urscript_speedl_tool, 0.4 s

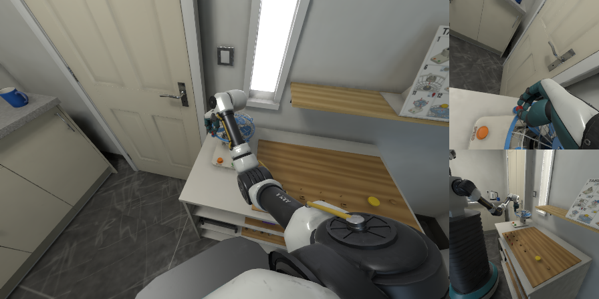R -52 517 585, 0 100 0, -79 0 61, 3, tips 15 37 124, 24 57 126, 6 54 125, -10 41 61, -21 40 55. Base. Head -26 47. Camera 705, 0 74 67, 100 -1 0

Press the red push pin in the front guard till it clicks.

speedl(in_tool([0.001, -0.001, 0.012, 0.00, 0.00, 0.00]), a=5)
rq_move(255)
set_thumb([0.000, 0.000, 0.000])
set_index([0.000, 0.000, 0.000])
set_middle([0.000, 0.000, 0.000])
set_ring([0.000, 0.000, 0.000])
set_little([0.000, 0.000, 0.000])
set_base([0.000, 0.000, 0.000])
set_head([0.00, 0.00])
